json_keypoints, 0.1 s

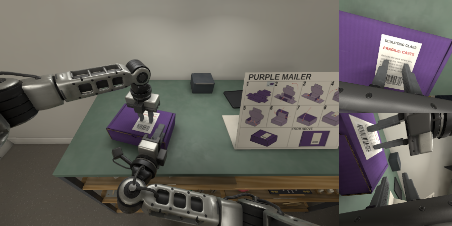R 404 28 130, 95 -28 -14, 14 -4 99, 29. L 495 94 93, 1 0 -100, -26 -96 0, 30. Base. Head 0 46. Camera 119 0 513, 70 0 -72, 0 -100 0
{"right": {"points": [289.6, 61.3, 147.1, 400.3, 29.2, 105.9, 407.0, 27.3, 154.4]}, "left": {"points": [493.7, 94.1, 212.6, 488.4, 69.7, 92.6, 501.5, 117.5, 92.6]}, "base": [0.0, 0.0, 0.000], "head": [0.001, 0.800]}

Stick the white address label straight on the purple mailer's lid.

{"right": {"points": [292.4, 29.5, 154.7, 402.3, -2.6, 107.2, 410.7, -4.9, 168.5]}, "left": {"points": [482.1, 97.2, 220.2, 476.1, 72.7, 100.2, 489.3, 120.5, 100.1]}, "head": [-0.001, 0.801]}
